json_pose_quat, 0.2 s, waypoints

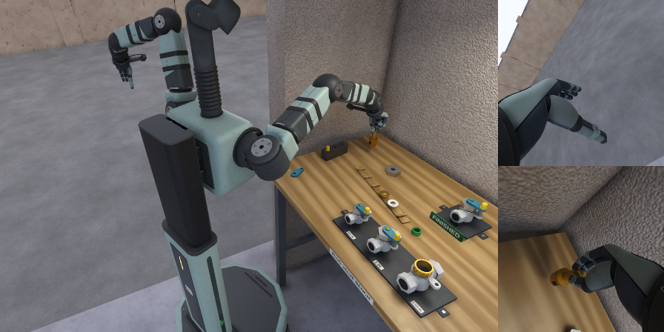R 715 -191 112, 0 -2 -100, 100 -1 0, 9, tips 13 28 104, 20 50 105, 5 50 105, -8 36 46. L 75 630 318, 0 2 -100, -31 -95 -2, 81, tips 13 10 103, 18 -89 104, 3 -89 105, -11 -90 102. Base. Camera -436 -739 810, 52 63 -58, 74 -67 -7
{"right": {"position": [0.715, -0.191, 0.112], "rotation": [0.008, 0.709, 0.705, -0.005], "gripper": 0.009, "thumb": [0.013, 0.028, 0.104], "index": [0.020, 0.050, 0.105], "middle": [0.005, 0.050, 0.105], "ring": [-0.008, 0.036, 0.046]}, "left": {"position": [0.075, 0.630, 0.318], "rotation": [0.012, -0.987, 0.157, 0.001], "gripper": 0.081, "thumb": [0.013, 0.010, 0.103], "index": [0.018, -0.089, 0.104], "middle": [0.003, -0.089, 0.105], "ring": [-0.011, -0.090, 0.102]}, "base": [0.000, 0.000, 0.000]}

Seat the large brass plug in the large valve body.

{"right": {"position": [0.704, -0.202, 0.116], "rotation": [0.008, 0.736, 0.676, -0.002], "gripper": 0.000, "thumb": [0.014, 0.043, 0.099], "index": [0.019, 0.044, 0.102], "middle": [0.004, 0.042, 0.102], "ring": [-0.008, 0.035, 0.047]}, "left": {"rotation": [0.013, -0.987, 0.157, 0.001]}}
